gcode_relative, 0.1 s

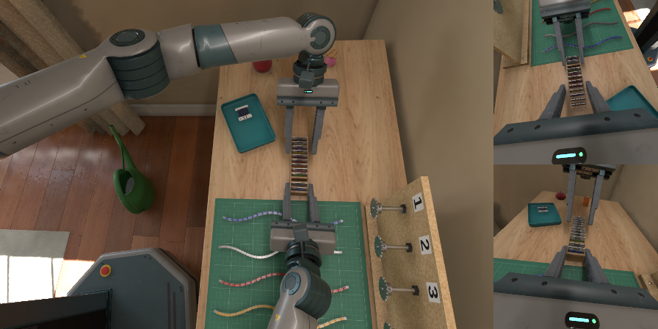R 699 288 22, 17 85 -50, 98 -20 0, 43. L 718 383 56, -11 -57 -82, -98 19 0, 51. Camera 596 107 710, -2 36 -93, 99 -12 -7

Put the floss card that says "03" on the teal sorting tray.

T1 G91 G1 X0.0 Y0.0 Z0.0 A0.0 B0.0 C0.0 S33.2
